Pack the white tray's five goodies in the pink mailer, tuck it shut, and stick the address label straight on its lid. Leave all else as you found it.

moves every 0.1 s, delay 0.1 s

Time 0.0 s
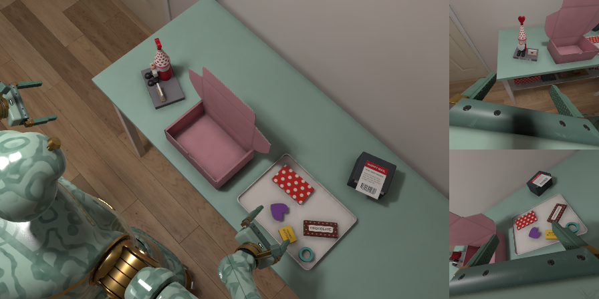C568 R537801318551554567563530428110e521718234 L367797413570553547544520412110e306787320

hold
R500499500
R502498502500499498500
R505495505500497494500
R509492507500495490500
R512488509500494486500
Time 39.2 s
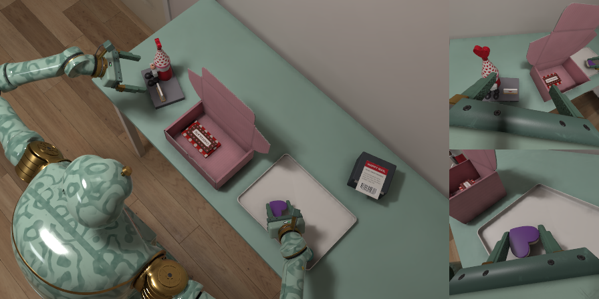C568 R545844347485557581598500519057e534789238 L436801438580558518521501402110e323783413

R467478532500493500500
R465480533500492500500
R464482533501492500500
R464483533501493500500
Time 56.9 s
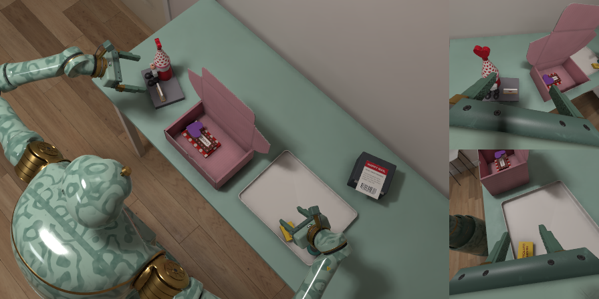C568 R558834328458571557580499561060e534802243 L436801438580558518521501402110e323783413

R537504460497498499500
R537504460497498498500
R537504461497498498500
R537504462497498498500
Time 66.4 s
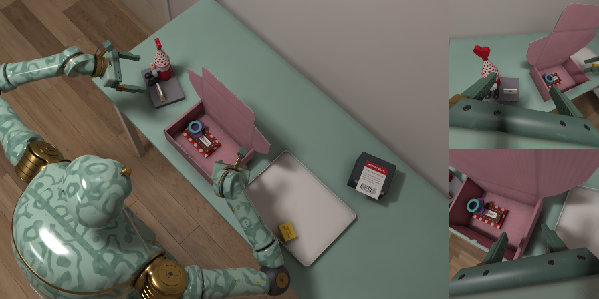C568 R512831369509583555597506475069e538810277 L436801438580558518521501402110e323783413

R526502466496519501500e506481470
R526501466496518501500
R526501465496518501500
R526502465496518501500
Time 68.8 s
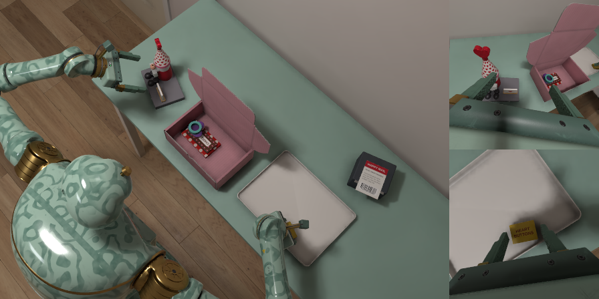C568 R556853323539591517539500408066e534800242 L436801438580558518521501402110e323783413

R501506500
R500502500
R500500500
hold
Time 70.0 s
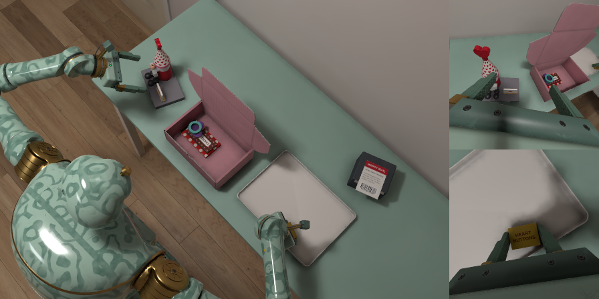C568 R557855324539591516540500408055e534801243 L436801438580558518521501402110e323783413

R500499500500500500497
hold
R499497500 L501499500500501500497
R497480503500498500500 L509498501500507500500e515526510
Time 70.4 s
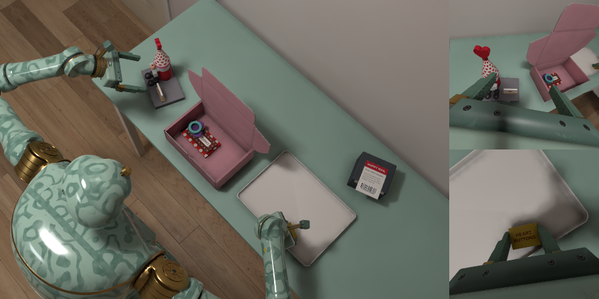C568 R557855324539591516540500408054e534801243 L436801438580558518521501402110e323784413

R494465507500494500500 L518497503500513501500
R490470513500489500500 L523498503500517501497
R487483517500485500500 L524497502500517501500
R484489520500483500500 L523496501500517501497
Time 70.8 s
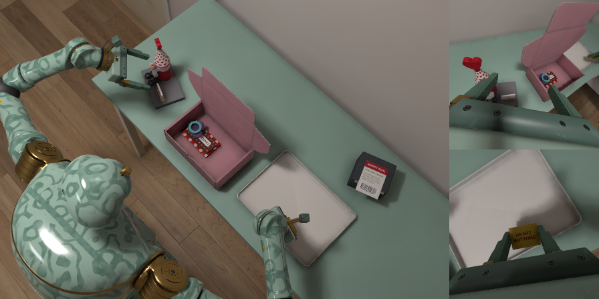C568 R553844328537591521551499414054e536798245 L444800439581559502501501400104e338798421

R481492522500482500500 L522496501501517501500
R481493523501482500500 L522496503501517501497
R481493523501482500500 L522496503500516502500
R480492523500482500500 L522496502500516502497
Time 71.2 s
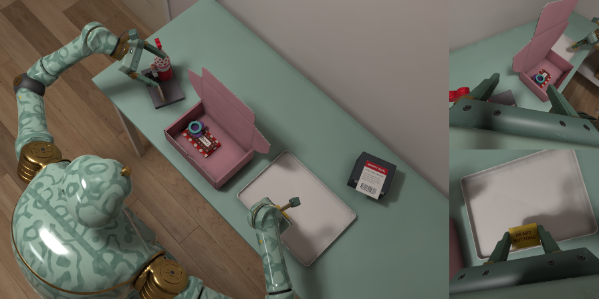C568 R545840337530590530572499430054e538800250 L454799441577561481476501403098e355800428

R480493523500482501500 L521496503501517501500
R480492524500482501500 L521496503501517501497
R481492523500482500500 L521496503501516501500
R480492522501482500500 L521496503501516501497
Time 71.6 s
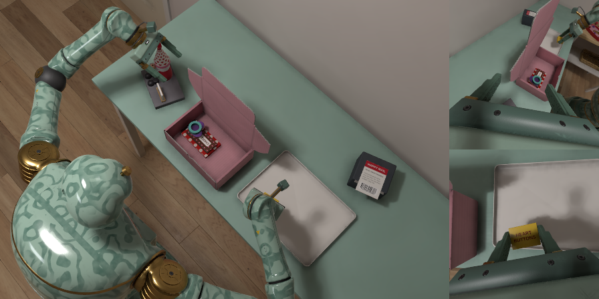C568 R536837348521591537588499452054e540802259 L463797442568562462452500412092e372795432

R480493522501483500500 L520497503501516501500
R480492522500483500500 L520496503501517501497
R480492522500482500500 L519496503501516501500
R480493522501482500500 L511497502501509500497
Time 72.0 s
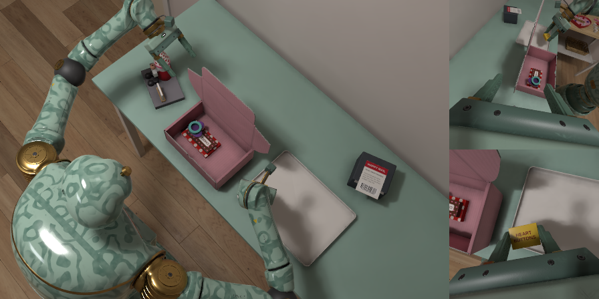C568 R528834357511591541597499477054e541803269 L472796444555564447431500428086e391784431

R480493522501482500500 L503498501
R478493522500482500500 L499499501500500500497
R479494522500483500500
R481496522500483501500 L500500500500499500497
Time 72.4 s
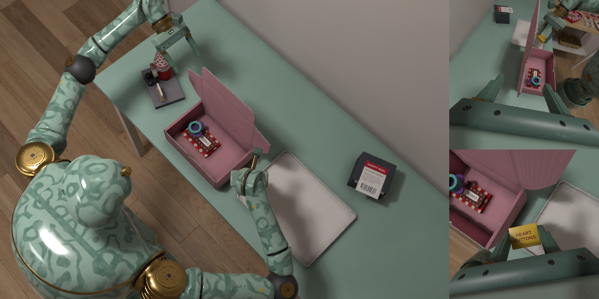C568 R520832366501591542600499502054e541803277 L474795444552564444427500432080e393782431

R480497522500482501500
R479497522501483500500 L499499500500500500497
R479497521501483500500 L499499499
R480498521500482500500 L499499499500500500497
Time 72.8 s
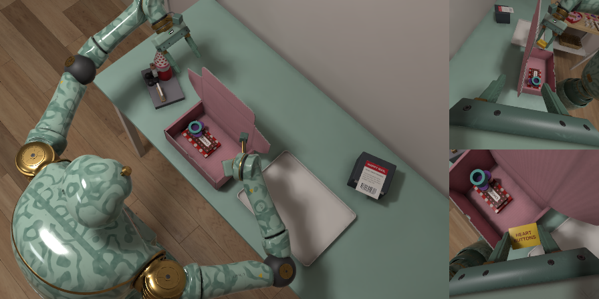C568 R510831377488591540595499531054e539802291 L474795445553564444427500431074e393783431

R479499521500482500500
R479499521501482500500 L500500500500500500497
R480500521501483500500
R480504521500484500500 L500499499500500500497
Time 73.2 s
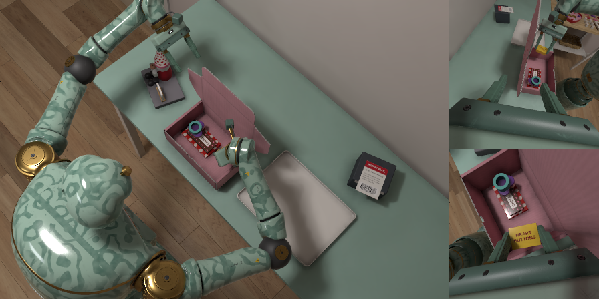C568 R502830385478591536585499553054e537801300 L474795445553564444428500431068e393783431

R479509522500487500500
R476519525500490500500 L499499499500500500497
R476525525501494500500
R484518515 L499499500500500500497
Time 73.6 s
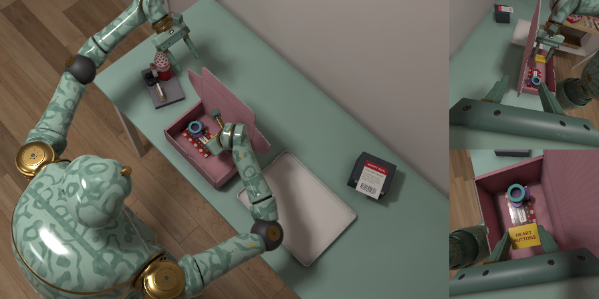C568 R491837397471591530572500570054e529803314 L474795444552564444427499431062e393783431

hold
R499500499 L500499499500500500497
hold
L500500499500500500497
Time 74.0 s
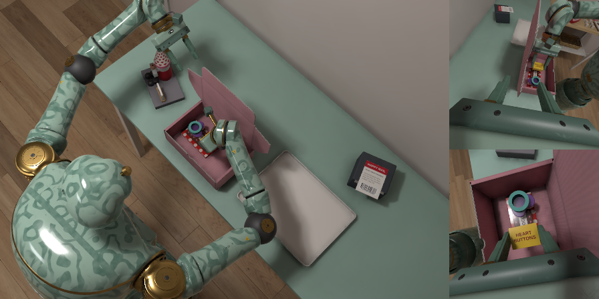C568 R489840399471591531571499570054e528804315 L474795444552564444428499431056e393782431

hold
L499499499500500499497
hold
L499499500500500500497
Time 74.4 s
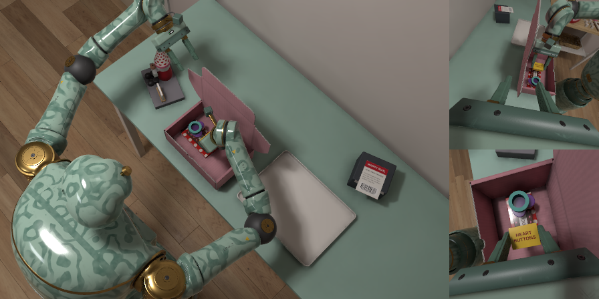C568 R489840399471591531571499570054e528804315 L474795444553564444427500431050e392783431

hold
L500499499501500500497
hold
L500500500500500500497
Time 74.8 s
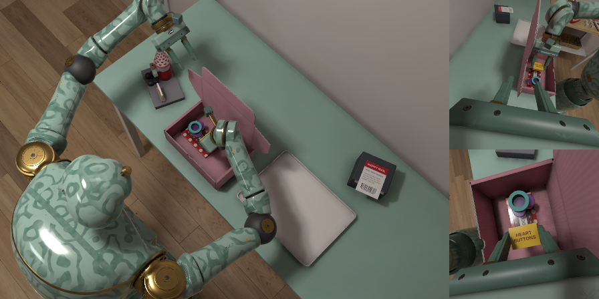C568 R489840399471591531571499570054e528804315 L474795444553564445427500431044e392783431

hold
L500499499500500500497
hold
R500500500 L499499499500500500497
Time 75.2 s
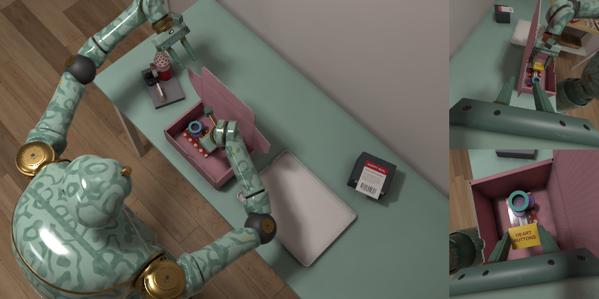C568 R489840399471591531571499570054e528804315 L474795444553564444427500431038e393783431

R496509504
R490521508
R491522507
R495515503500500500500
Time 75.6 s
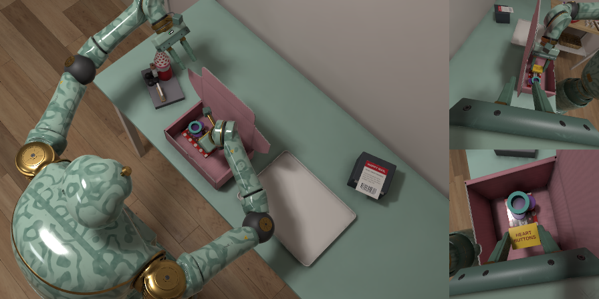C568 R486846402471591531571499570054e525807317 L474796444553564444427500431035e393783431

R498508500
R499502500500500500515
hold
hold
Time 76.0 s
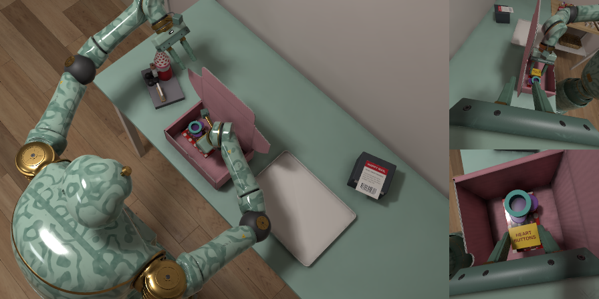C568 R485849402471591530571499570069e525808318 L474795444553564444427500431035e393783431

hold
R500498499
R504483496
R508464492501500501511e510486494
R505452493503500503500e511484494
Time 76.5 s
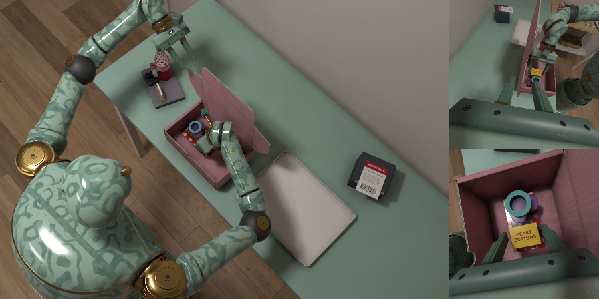C568 R487844401471591531571499570072e527805316 L474796444553564444427500431035e393783431

R499449498505500505500e508484497
R496450503506501506500e504485501
R493450506507501506500
R492449506507500507500
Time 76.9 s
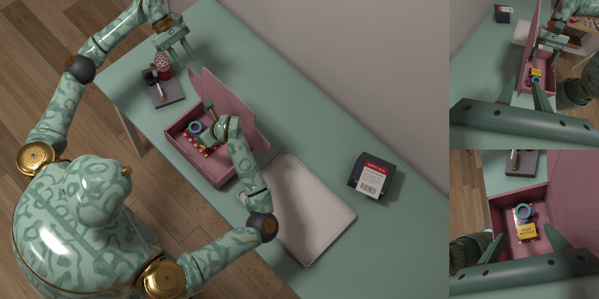C568 R487822401464585538572499570080e529798316 L474795444553564444427500431035e393783431

R492450506506500507500
R492449506507501506500
R492449506507501506500
R492449506507500507500
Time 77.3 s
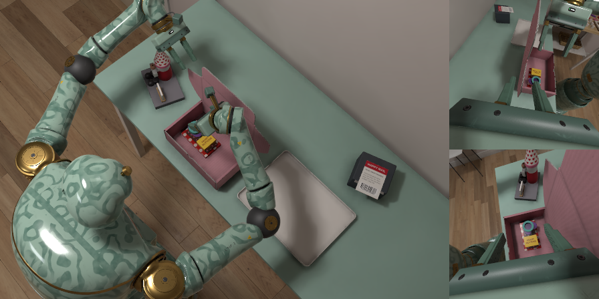C568 R483800404457577547572499569080e529791319 L474796444553564444427500431035e393783431

R493449507507500507500e495486510
R499452512508501507500e493488511
R505456519509501507500
R515470527508501507500
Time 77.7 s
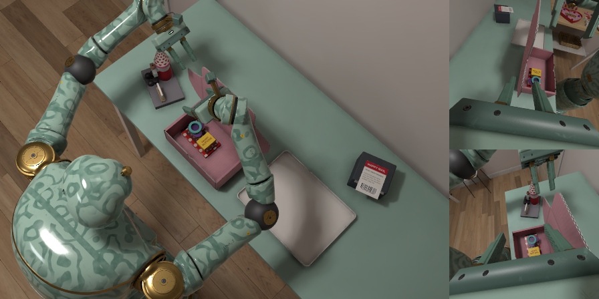C568 R482779408450567555573499568080e526785323 L474795444553564444427500431035e393783431

R524484533507501507500
R519496524505501505500
R508499509
hold
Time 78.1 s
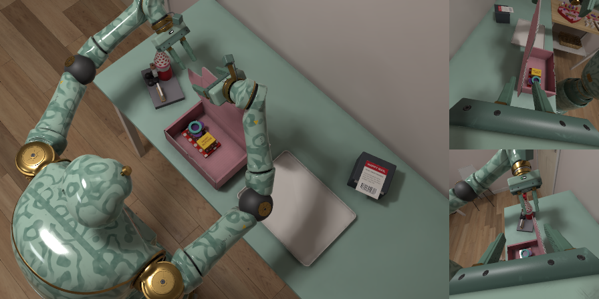C568 R489772419445558560573500568080e523783327 L474796445553564444427500431035e393783431

hold
R496505505 L509511491500500500491
R492510509 L518523482
R490512511 L521527478
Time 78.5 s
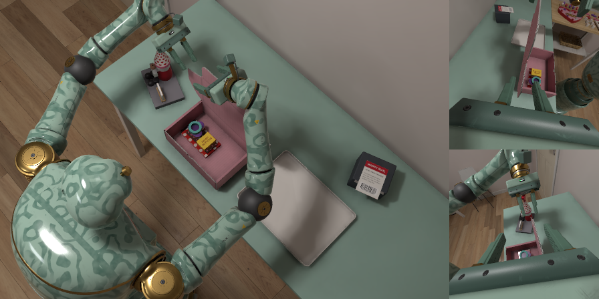C568 R488774421445557561574499568080e522784328 L477799442553564444427500431026e394787430

R489511511 L521526478
R490510510 L517521482
R491510510 L512515487
R494506506 L505507493
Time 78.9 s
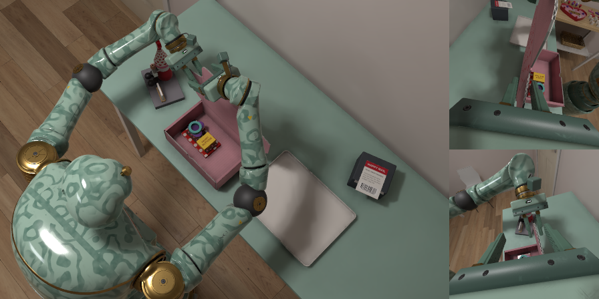C568 R484779426445557561574499568080e519786331 L485809434553564444427500431026e396793429

L501502497
hold
L500499500500500500482
hold
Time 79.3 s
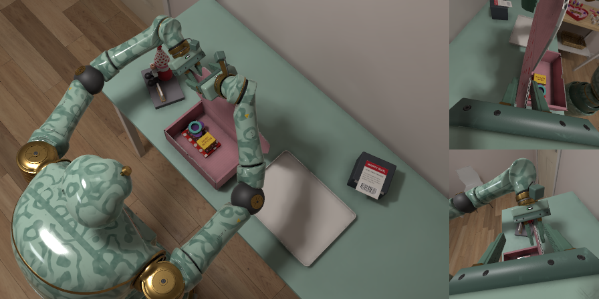C568 R483780427445557561574499568080e519786332 L486810433553564444427500431026e397794429

hold
hold
R498500498
R490501491
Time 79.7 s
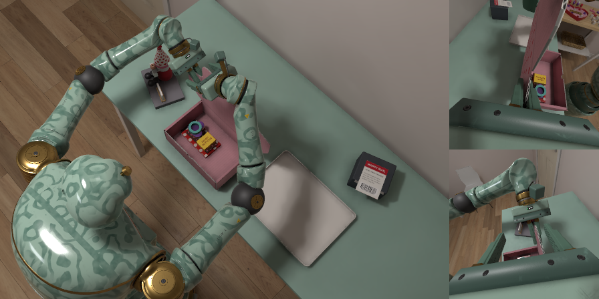C568 R483780426445557561574499568080e519786332 L486810433553564444427500431006e397794429

R483503483
R480507480e505518492
R481513481500499500500
R483520484
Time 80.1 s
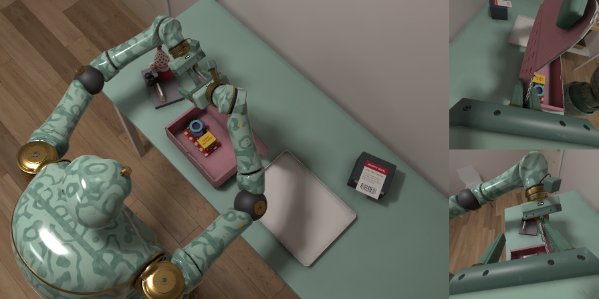C568 R475783419445557562574498567081e521793328 L486811432553564444427500431008e397794429

R486525487
R490530491 L500498501
R495534495
R499530499
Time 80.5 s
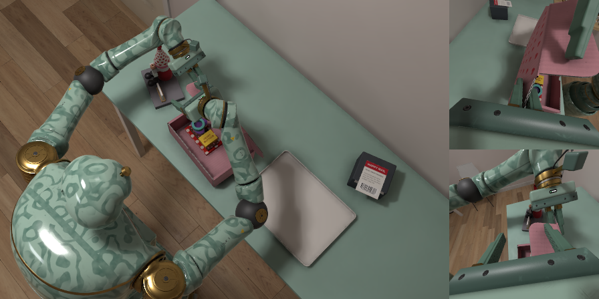C568 R471793415445556562573497568080e522802324 L486811432553564444427500431008e396794429

R501524501
R503520504
R504514504
R500494499
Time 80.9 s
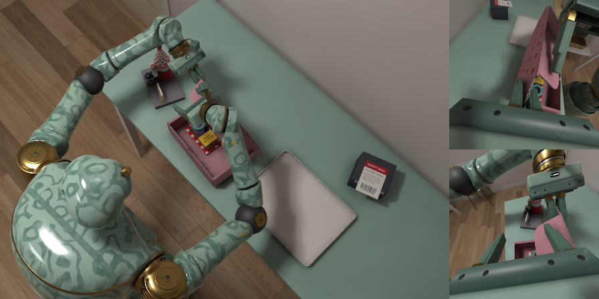C568 R473800416445556562573497568080e522806323 L486811432553564445427500431008e396794429

R499472494
R509461491e506477503
R521462488499501500500 L498499498500500501540
R531476479499504500500 L499500498500500500540
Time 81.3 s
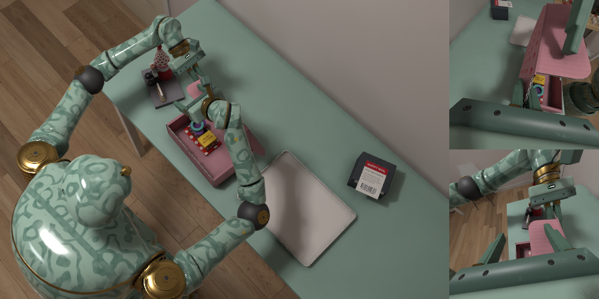C568 R475788413445557561573499568080e523800324 L486810433553564444428500431012e396794429

R536490470500507500500 L499500499500500499540
R538496465500509500500 L500500499500500500530
R538496464500509500500 L498498500
R538497464499509500500e517505462 L491493508500498500500
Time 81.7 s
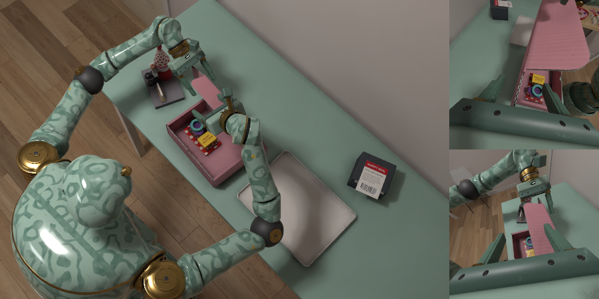C568 R493784399453557567582499558080e534798308 L486810433553564445428500431076e396794429

R538498465499509500500 L485488515500495499500
R539501467499510500500 L488492513499490499500
R541506469500510500496 L494500508499486499500
R541517477500510500500 L497505505499485498500
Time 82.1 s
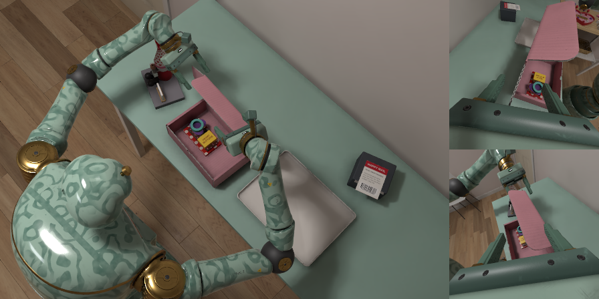C568 R510784385463558573589499545076e540800291 L481808438561563452438500422076e388796430

R541526485499510500500 L497507505499484498500e480522498
R538533492499509500500 L496507505498484498500
R536536496500509499500 L496507506498484498500
R532538501500509499500 L496508505499485498500
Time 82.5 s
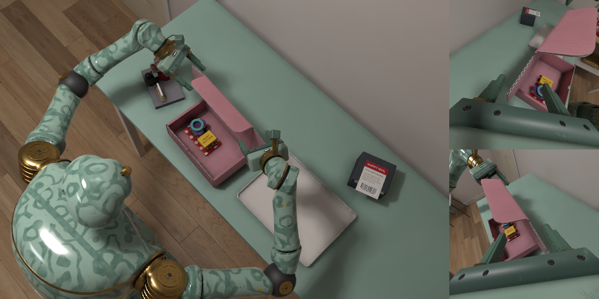C568 R527798381474558577595499532076e540807278 L480811440573560467459500409076e379805429

R524536508499507500500e494518498 L496507504499486499500
R511532519499504500500 L497504503499491499500
R499525526
R495514518
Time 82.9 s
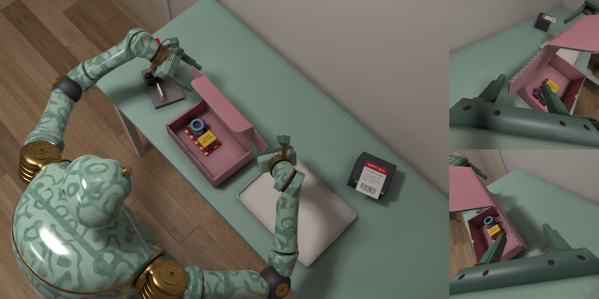C568 R533812388479559578597500526076e537813281 L479813442578558477472500404076e375809428

L500499499500500500500
hold
hold
hold
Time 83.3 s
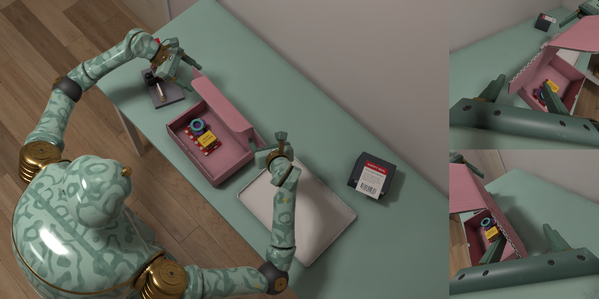C568 R533813390479559578597500526076e536814282 L479813441578558477472500404076e375808428

hold
L499499500
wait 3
R495496489500504499500 L505499504500504500500
R492494481501508499460 L510498508500507500460
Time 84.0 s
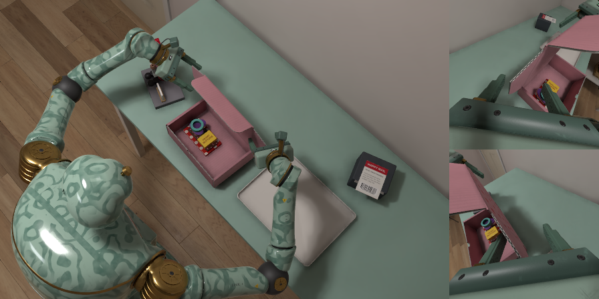C568 R532812388482559579597499523076e537814281 L480813443577558475469500405076e376808428

R494496485501506499460 L508498505500505500460
R497498495500502500468 L502499501500502500461
R499500500
hold
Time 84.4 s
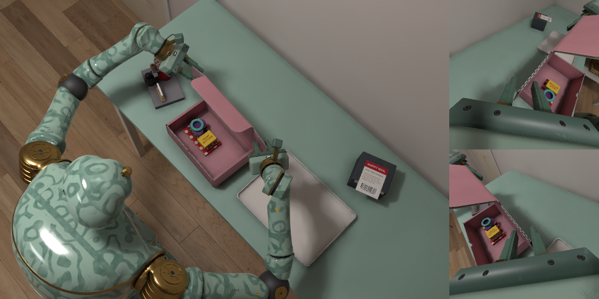C568 R530811384486558580598498518026e537814277 L482812444576558471465499406026e380806429

L500499500
R499499499500501500491 L499499500500499500491
R497499496499503500500 L495500499500497501500
R495499492498506499493 L491500497501494502494
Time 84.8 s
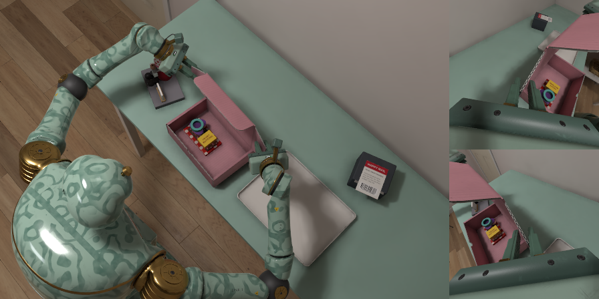C568 R530811384488559580599499516018e537814276 L481812444576559472466499406018e379806429

R494500491497511499500 L490500496501489503500
R495500492496515500500 L491500496501485504500
R495499494495518500500 L492499496501482505500
R495498495495519500500 L494499496501481505500
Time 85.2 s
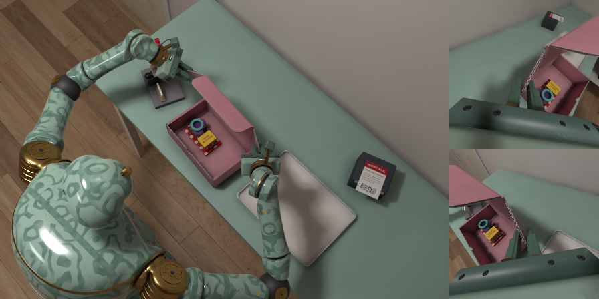C568 R527812381500562578600499501013e537814276 L478813442577562485482499402014e374807429

R494498496495519500494 L495499495501481506496
R494498497494519501493 L495499495501481506509
R496499497494519501505e506478518 L495499497500481506500
R498499498497512500500e505482510 L497499498500488504500
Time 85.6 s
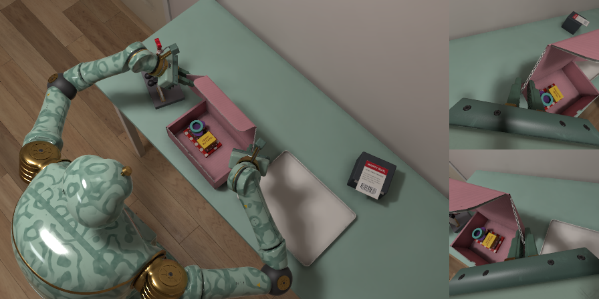C568 R525812380522569569596499470012e539807283 L477813439572569508512499401015e372805429

hold
R499499499499501500500
L500499499500499500500
R499499500
